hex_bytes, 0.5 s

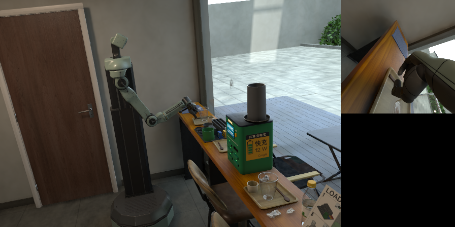R 148 850 2465, 45 89 13, -4 -12 99, 7, tips 22 38 128, 24 75 130, 8 53 90, -14 49 80. Base. Camera 881, -3 31 95, 99 11 0

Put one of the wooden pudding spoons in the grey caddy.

8057E68F97F48067E5F3C8008008008017F4801800800800800800800800800800
